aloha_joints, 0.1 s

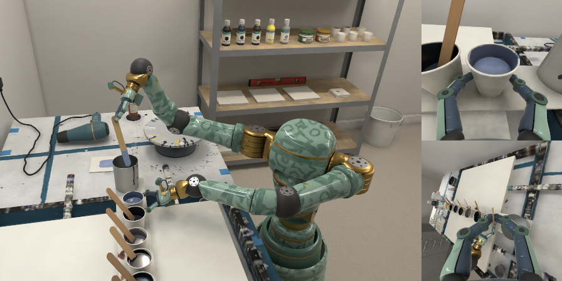R joints 110 72 -32 75 -102 102 -56, 420 -459 319, 78 8 -62, -34 -78 -53, 0, tips 0 -2 96, 0 6 97. L joints 102 -23 -90 57 -149 34 -26, 495 -330 119, 62 -72 -30, -76 -65 0, 43, tips 0 27 97, 0 -27 97. Torso joints 176. Camera 1117 250 850, -74 -42 -52, -52 85 5
[1.776, -0.400, -1.576, 0.987, -2.604, 0.599, -0.459, 0.52, 0.000, 0.027, 0.097, 0.000, -0.027, 0.097, 1.916, 1.260, -0.553, 1.311, -1.774, 1.784, -0.969, 0.00, 0.000, -0.002, 0.096, 0.000, 0.006, 0.097, 0.176]

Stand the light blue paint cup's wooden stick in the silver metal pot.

[1.776, -0.399, -1.576, 0.987, -2.603, 0.599, -0.459, 0.34, 0.000, 0.025, 0.097, 0.000, -0.022, 0.096, 1.928, 1.334, -0.551, 1.342, -1.813, 1.813, -0.964, 0.00, 0.000, 0.008, 0.090, 0.000, -0.010, 0.088, 0.176]
